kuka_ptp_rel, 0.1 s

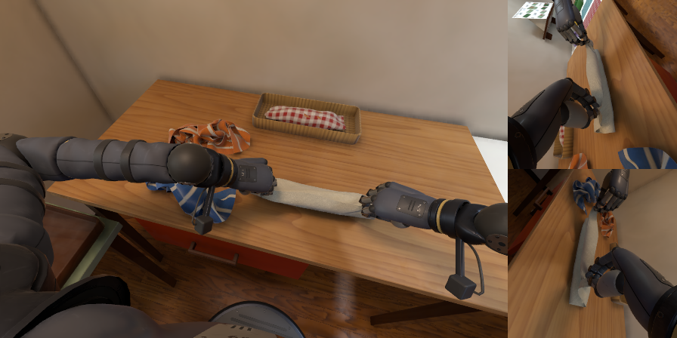R joints 18 67 -29 135 68 -51 -31, 419 -190 941, 39 0 -92, 23 97 10, 0, tips 16 50 120, 22 56 125, 4 56 124, -13 52 122, -27 54 109. L joints 64 56 -82 137 43 -51 7, 413 84 941, 39 1 -92, -25 96 -10, 0, tips 15 -46 122, 22 -57 125, 4 -55 125, -13 -51 122, -28 -53 110. Torso joints 703. Base. Head 15 52. Camera 123 19 1407, 60 16 -79, 26 -97 0

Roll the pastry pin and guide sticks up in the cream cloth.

R: PTP_REL {A1 -2.30, A2 0.78, A3 -0.07, A4 0.45, A5 -1.76, A6 2.26, A7 0.21}
L: PTP_REL {A1 -1.79, A2 0.15, A3 -0.42, A4 0.48, A5 -2.99, A6 0.22, A7 0.75}
